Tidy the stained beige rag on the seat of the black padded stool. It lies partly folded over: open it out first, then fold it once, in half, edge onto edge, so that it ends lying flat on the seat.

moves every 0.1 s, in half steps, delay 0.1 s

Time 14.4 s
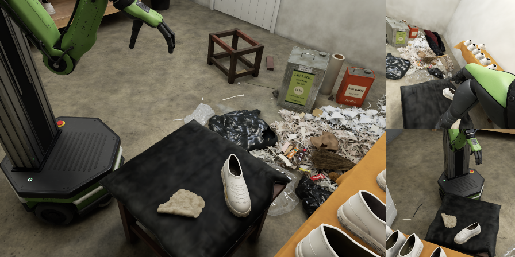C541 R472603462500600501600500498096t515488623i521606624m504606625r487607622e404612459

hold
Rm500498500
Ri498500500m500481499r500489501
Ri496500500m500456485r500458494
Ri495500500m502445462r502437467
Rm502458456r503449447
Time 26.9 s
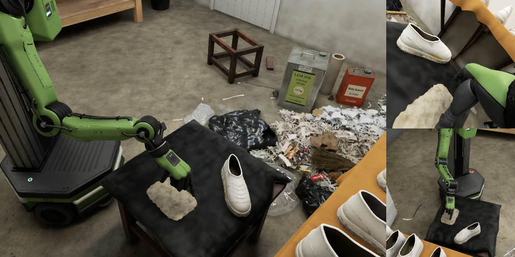C541 R493694401497599490586497450072t515488623i515606624m506544575r490540566e400647426

R460488509514532494500
R463490508514530494500
R478494505509518495500
R493496501503506499500
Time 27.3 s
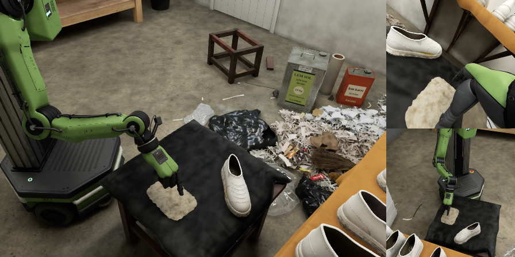C541 R485691403501600501573500432072t515488623i515606624m506544575r490540566e392648424

hold
hold
R494512508504502497500t500507501i500496501
R488524516507504495500t500515502i500488502
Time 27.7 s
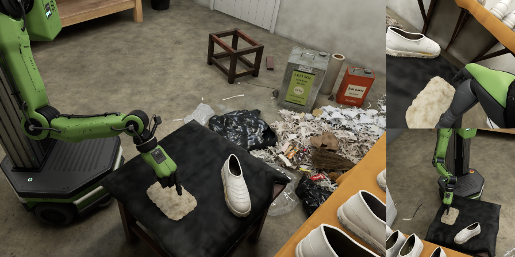C541 R485691404501600501572500431072t515488623i515606624m506544575r490540566e392649424

R486530520507504495500t500515501
R487528518508504493500i500487501
R487530518508506493500i500489500
R487528518509506491500i500490500
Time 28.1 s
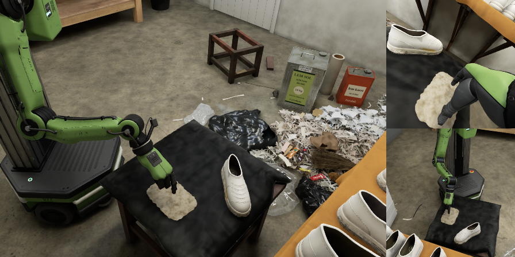C541 R482697408506600506570500429047t515504627i515590626m506544575r490540566e387650425

R487528518509504491500t500501498i500491499
R487528518508504493500t500510500i500490500
R488526514507504495500t500512500i500488500
R493524510505502494500t500511500i500489500
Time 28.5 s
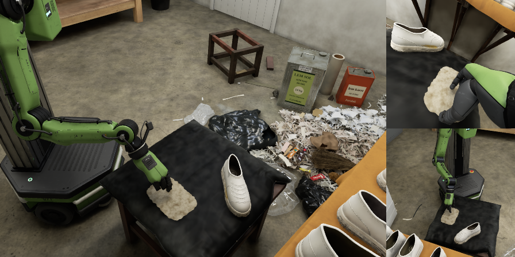C541 R479703411512599512568501426036t515510625i515578625m506544575r490540566e382652427

R497522505504500495500t500509500i500494500
R499518502t500509500i500497500
R499510502501500498500t500499500i500498500m500500499
R497506501t500498500i500496500
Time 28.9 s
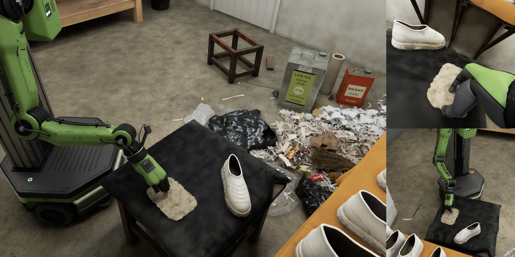C541 R479707412515598514567501426020t515521625i515569625m506544575r490540566e381653428

Rt500498500i500495500m500500498r500500499
hold
Rt500503500i500494499
R499506502501500503500t500508499i501490498m500500497r500501498
R499506502500500504500i501490498m500500497r500500497
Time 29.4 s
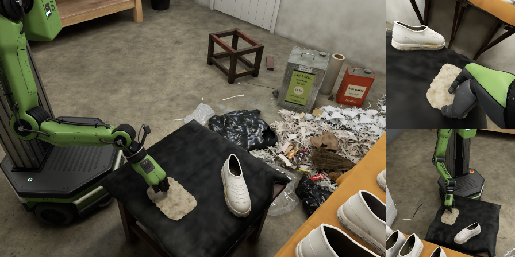C541 R479707412516598514567500426021t515519625i515567626m506543572r490540565e380653428

Rt500508498i501493498m500500497r500500497
Rt501508499i501496499m500500497r500500497
Rm500500497r500500497
Rm500500497
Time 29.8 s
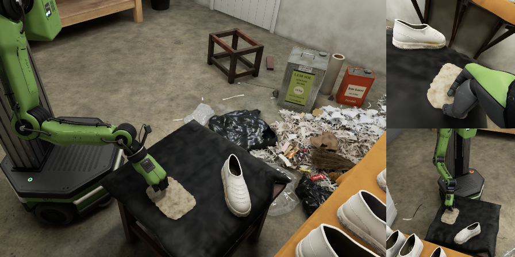C541 R479707413514598515567501426011t515524624i516557623m506544569r490540561e381653428

R500502496t501506499i500498500m500500497r500501498
Rt501506499m500501498
Ri500498500r500501499
Rt500505499i500498500r500501499
